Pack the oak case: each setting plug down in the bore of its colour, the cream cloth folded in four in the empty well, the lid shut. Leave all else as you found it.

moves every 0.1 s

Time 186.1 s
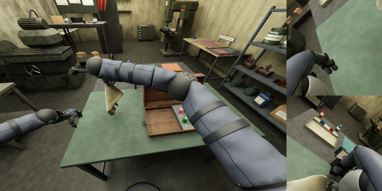C542 R449585367497598521487479597001t515536625i521552626m504552626r487547622l472549610e532550311 L390642339500600500514500401061t515491624i524415626m507414625r490460566l479461559e363565246 E500542

hold
hold
hold
hold
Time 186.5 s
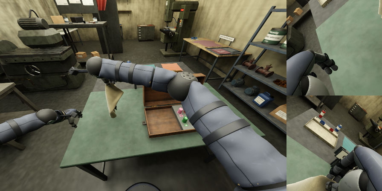C542 R449585367497598521487479597001t515536625i521552626m504552626r487547622l472549610e532550311 L390642339500600500514500401061t515491624i524415626m507414625r490460566l479461559e363565246 E500542

hold
hold
hold
hold
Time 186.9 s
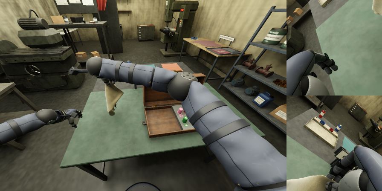C542 R449585367497598521487479597001t515536625i521552626m504552626r487547622l472549610e532550311 L390642339500600500514500401061t515491624i524415626m507414625r490460566l479461559e363565246 E500542

hold
hold
hold
hold
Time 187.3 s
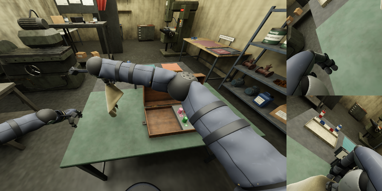C542 R449585367497598521487479597001t515536625i521552626m504552626r487547622l472549610e532550311 L390642339500600500514500401061t515491624i524415626m507414625r490460566l479461559e363565246 E500542

hold
hold
hold
hold
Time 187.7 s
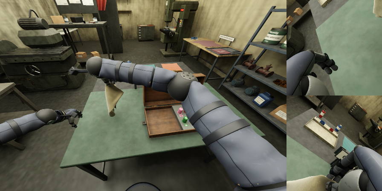C542 R449585367497598521487479597001t515536625i521552626m504552626r487547622l472549610e532550311 L390642339500600500514500401061t515491624i524415626m507414625r490460566l479461559e363565246 E500542

hold
hold
hold
hold
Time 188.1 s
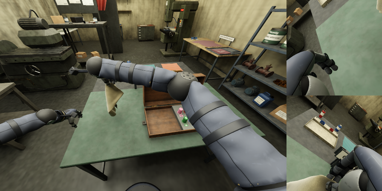C542 R449585367497598521487479597001t515536625i521552626m504552626r487547622l472549610e532550311 L390642339500600500514500401061t515491624i524415626m507414625r490460566l479461559e363565246 E500542

hold
hold
hold
hold
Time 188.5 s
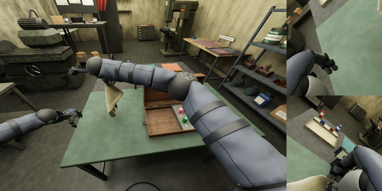C542 R449585367497598521487479597001t515536625i521552626m504552626r487547622l472549610e532550311 L390642339500600500514500401061t515491624i524415626m507414625r490460566l479461559e363565246 E500542

hold
hold
hold
hold
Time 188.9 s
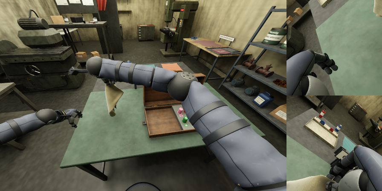C542 R449585367497598521487479597001t515536625i521552626m504552626r487547622l472549610e532550311 L390642339500600500514500401061t515491624i524415626m507414625r490460566l479461559e363565246 E500542

hold
hold
hold
hold
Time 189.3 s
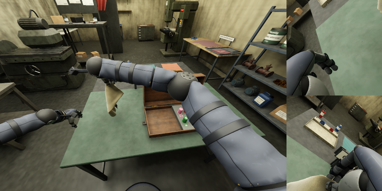C542 R449585367497598521487479597001t515536625i521552626m504552626r487547622l472549610e532550311 L390642339500600500514500401061t515491624i524415626m507414625r490460566l479461559e363565246 E500542

hold
R507500503500487501500
R514501507501473501500e543502511
R520501510502469502500e551499509 L502499500
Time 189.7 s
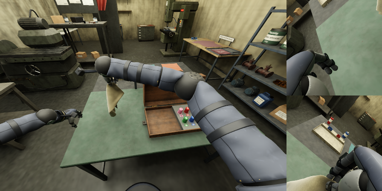C542 R452586369493598520468478592001t515536625i521552626m504552626r487547622l472549610e542551314 L390643339500600500514500401061t515491624i524415626m507414625r490460566l479461559e364565246 E500542

R520500509501468502500e544504506
R518501508501468502500e539512503
R515501508501468502500e530514501
R515501509501469502500
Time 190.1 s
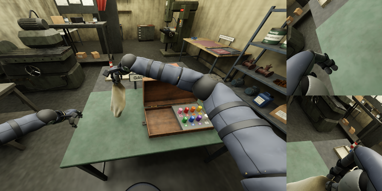C542 R459586372482597516430476567001t516536625i521552626m504552626r487547622l472549610e557554315 L390643339500600500514500401061t515491624i524415626m507414625r490460566l479461559e363565246 E500542

R515500509501470502500
R517500510501470502500
R516501509502469502500
R513506504502471502500
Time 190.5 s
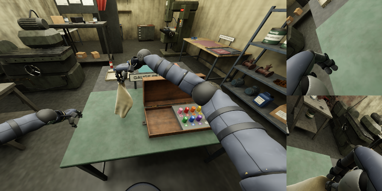C542 R465586376475596508410473534001t516536625i521552626m504552626r487547622l472549610e557562315 L390643339500600500514500401061t515491624i524415626m507414625r490460566l479461559e363565246 E500542

R509511499501476501500
R504521490500485498500
R500531481500494496500m500495498
R499536476500498495500e516518498
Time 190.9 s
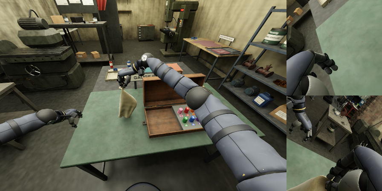C542 R468595372474597501404474506000t517537625i521552626m504552626r487547622l472549610e555568314 L390643339500600500514500401061t515491624i524415626m507414625r490460566l479461559e364565246 E500542

R498536475500499495500
R497535475500499495500
R497536474500499495500
R497535473500499496500
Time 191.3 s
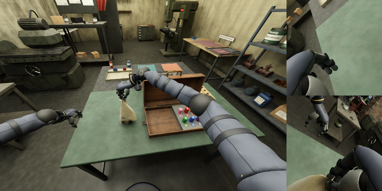C542 R467612361482598501402482504000t517537625i521552626m504551626r487547622l472549610e561576313 L390643339500600500514500401061t515491624i524415626m507414625r490460566l479461559e363565246 E500542

R498533472499499496500e510513496
R500531470499500496500e512510496
R500530468500500496500
R500530467500500496500
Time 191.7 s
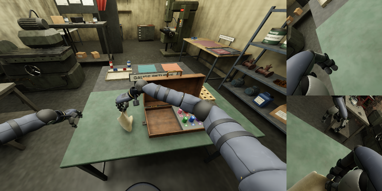C542 R466624349487599500401487504000t517537625i521552626m504551626r487547622l472549610e566582311 L390643339500600500514500401061t515491624i524415626m507414625r490460566l479461559e363565246 E500542

R499529467500500496500
R500529467499500496500
R500528467499499496500
R500529466500499496500
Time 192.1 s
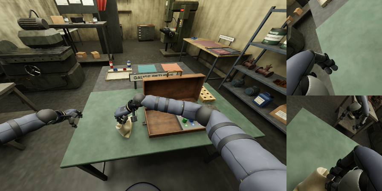C542 R466639333494600500400494504000t517537625i521552626m504551626r487547622l472549610e568587309 L390643339500600500514500401061t515491624i524415626m507414625r490460566l479461559e363565246 E500542

R500528467500500497500
R500528467500500497500
R500526469500500497500
R500516480500500498500
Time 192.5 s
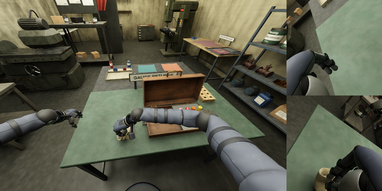C542 R466651318499600500400499503000t517537625i521552626m504551626r487547622l472549610e569593306 L390643339500600500514500401061t515491624i524415626m507414625r490460566l479461559e363565246 E500542

R500506493
hold
L500500500
hold
hold
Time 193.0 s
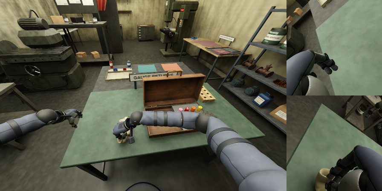C542 R466653317500600500400500503000t517537625i521552626m504551626r487547622l472549610e569594306 L390643339500600500514500401061t515491624i524415626m507414625r490460566l479461559e363565246 E500542

R501499501
hold
hold
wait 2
L512502506500511500500
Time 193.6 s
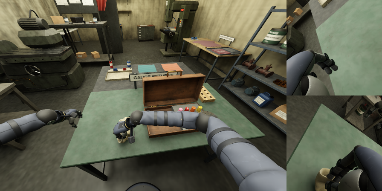C542 R467653317500600500400500503000t517537625i521552626m504551626r487547622l472549610e569594306 L391643339500600500512500401061t515491624i524415626m507414625r490460566l479461559e363565246 E500542

L524505513500521500500
L528507516500524500500
L528507516500525500500
L528506515500525500500
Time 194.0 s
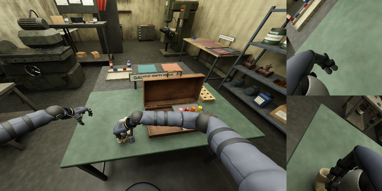C542 R467653317500600500400500503000t517537625i521552626m504551626r487547622l472549610e569594306 L403646346500600499474499403061t515491624i524415626m507414625r490460566l479461559e365569253 E500542

L527506515501524500500e508505524
L527506515501524499500e510508525
L527505515500525500500e512512525
L527507514500525500500e514513527
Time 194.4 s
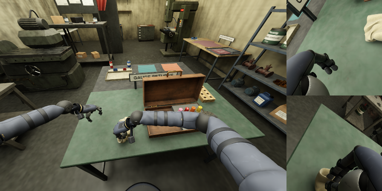C542 R467653317500600500400500503000t517537625i521552626m504551626r487547622l472549610e569594306 L413648352500600500445500417062t515491624i524415626m507414625r490460566l479461559e370573264 E500542

L527507515500525500500
L528507515500525500500
L526506514500523500500
L516503508500514500500
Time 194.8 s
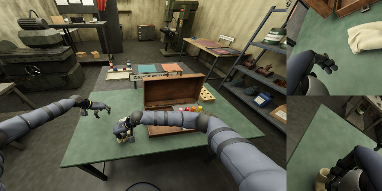C542 R467653317500600500400500503000t517537625i521552626m504551626r487547622l472549610e569594306 L426651359500600499417500444062t515491624i524415626m507414625r490460566l479461559e378579276 E500542

L505500502501505500500
hold
hold
L500500500
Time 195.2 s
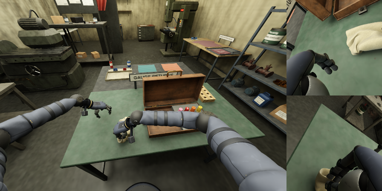C542 R467653317500600500400500503000t517537625i521552626m504551626r487547622l472549610e569594306 L427651359500600500416500446062t515491624i524415626m507414625r490460566l479461559e379580278 E500542

hold
R501502500
R501509496
R501515493
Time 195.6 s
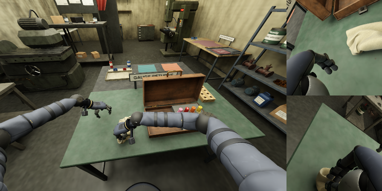C542 R467655316500600500400500503000t517537625i521552626m504551626r487547622l472549610e569595306 L426651359500600500416500446062t515491624i524415626m507414625r490460566l479461559e379580278 E500542

R501517493
R501514495t500513495i500493497m500497498r500501500l500501500
R500508497t499503498i500503500m500506500r500508500l499506501
R500502498t499489500i500514501m500518501r499519502l498521501
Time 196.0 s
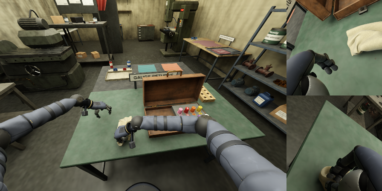C542 R467660314500600500400500503001t517537624i521553626m504553625r487549622l472551610e569598304 L427651359500600500416500446062t515491624i524415626m507414625r490460566l479461559e379580278 E500542

Rt498483500i500520500m500522501r500527501l500523500
Rt499483501m500515500r501518500
Ri500510499m500507499r501509498
Rl501505499
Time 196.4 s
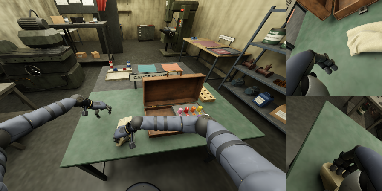C542 R467660314500600500400500503039t515520625i521573625m504574626r487574622l472574610e569598304 L427651359500600500416500446062t515491624i524415626m507414625r490460566l479461559e379580278 E500542

Rt500499500
hold
hold
R500493501 L499500500
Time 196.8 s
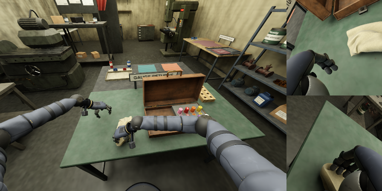C542 R467660314500600500400500503040t515519625i521574625m504574625r487575621l473577609e569598304 L426651359500600500416500446062t515491624i524415626m507414625r490460566l479461559e379580278 E500542

R500477504 L496500499
R499464509500502500500 L493500499
R498463515500505499500 L490499498
R496471520500511499500 L488499498
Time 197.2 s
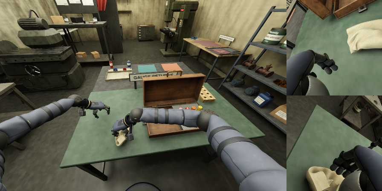C542 R466646319500600500400500509040t515519625i521574625m504574625r487575621l473577609e569592307 L423651359500600500416500446062t515491624i524415626m507414625r490460566l479461559e378580277 E500542

R495484524500522500500 L486500498
R495495528500531500500 L486501498
R495501531500534500500 L486500498
R495502533500534500500 L486500498
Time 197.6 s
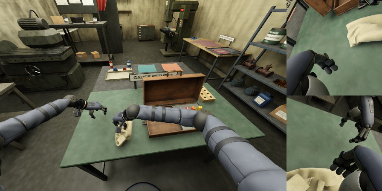C542 R464643330500600500412500547040t515519625i521574625m504574625r487575621l473577609e565592307 L418651358500600500416500446062t515491624i524415626m507414625r490460566l479461559e376580275 E500542

R494503533501534500500e479506498 L486500498
R494502532501534500500 L486500498
R495503528501534500500 L486500498
R496506525501533500500 L486500498
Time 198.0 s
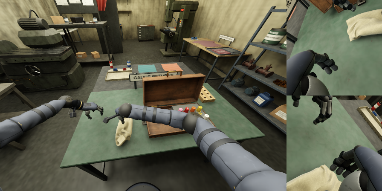C542 R462645345500600499451500587040t515519625i521574625m504574625r487575621l473577609e555596306 L411652357500600500416500446062t515491624i524415626m507414625r490460566l479461559e376580273 E500542

R495508525501531500500e468496500 L488499498
R496512525500531500500e466491501 L490500498
R497514523501531499500e462496495 L490500499
R498513517501526499500 L492500499
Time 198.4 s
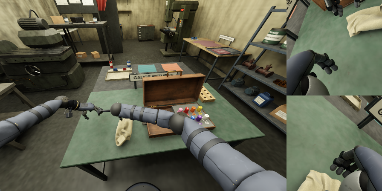C542 R460650355500600500496500600040t515519625i521574625m504574625r487575621l473577609e540594305 L406652356500600500416500446062t515491624i524415626m507414625r490460566l479461559e375580271 E500542

R498507508500514500500
R500502501500504500500
hold
hold
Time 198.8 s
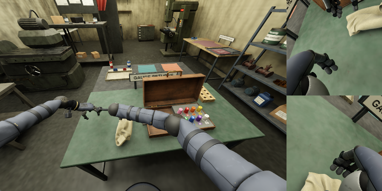C542 R460651357500600500504500600040t515519625i521574625m504574625r487575621l473577609e535595303 L405652356500600500416500446062t515491624i524415626m507414625r490460566l479461559e375580271 E500542

hold
hold
R499501500
hold
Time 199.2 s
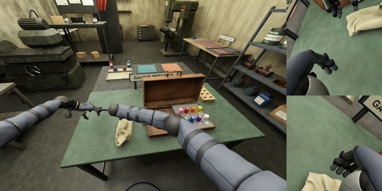C542 R460651357500600500503500600040t515519625i521574625m504574625r487575621l473577609e535595303 L406652356500600500416500446062t515491624i524415626m507414625r490460566l479461559e375580271 E500542

hold
R515493498500492500500t500498500i500502500m500502500r500502500l500502500 L513497500500493500500t500495500i500502500m500502500
R529487496500484500500t500490500i500511500m500511500r500511500l500510500 L526495500500487500500t500493500i500511500m500511500
R538484496500480500500t500490500l500508500 L533493500500485501500e497490501
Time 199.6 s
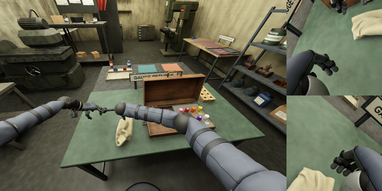C542 R468648356500600500488500599053t515513625i521581625m504581625r487581622l473584609e546595305 L413651356500600500423500436050t515486624i524422626m507421625r490460566l479461559e374579270 E500542

R539483495500478500500e558491508 L536493501500484501500t500495500i500505500m500505500
R538483494500478501500t500497500l500502500e557488504 L535496500500484500500t500496500i500502500m500503500
R536484494499479500500 L534500500500484499500
R536484495499479500500l500502500 L537504500500482499500i500503500e507509508
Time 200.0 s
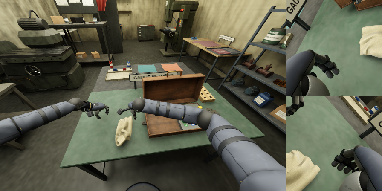C542 R484641353500600500456500590062t515509625i521585625m504585625r487585621l473587609e570591307 L428650357500600500441499419041t515482624i524426626m507426625r490460566l479461559e374575273 E500542

R537484495499478500500 L543508500500480500500t501494499i500504499m500504499r500499498l500499498e512518512
R538484495499478500500 L547511501500478500500t500499500i500499500m499500500r500499500l500499500
R537483495500479500500 L547512502501478500500i500498500m500499500r500500501l500500501
R536484496500479500500 L544512502501480500500
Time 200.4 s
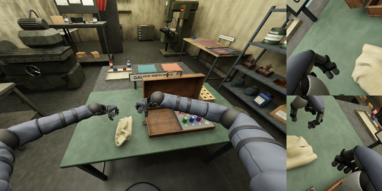C542 R498634351500600501433500574062t515508625i521585625m504585625r487585621l473588609e590584304 L446653357500600500466499406038t515480624i524426625m506427625r490459566l479461559e381584279 E500542

R532485496499481500500 L538510501501482500500
R519491497499489501500 L523505501501489500500
R506497499 L507502500500496500500
hold
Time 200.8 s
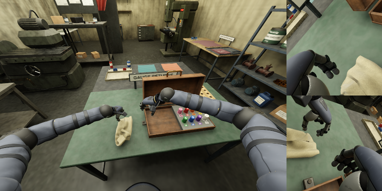C542 R507630350499600500420499561062t515508625i521585625m504585625r487585621l473588609e598580300 L456656357500600500483500401040t515480624i524426625m507426625r490460566l479461560e389591284 E500542

hold
L500500500
hold
R502500500e500496501
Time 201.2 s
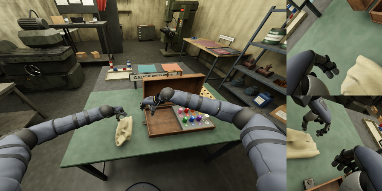C542 R507630350499600500421500561062t515508625i521585625m504585625r487585621l473588609e599580300 L456656357500600500483500402040t515480624i524426625m507426625r490460566l479461560e389591284 E500542

R502500500 L501500501
R501500500500499499500
hold
R500500500500500500500
hold
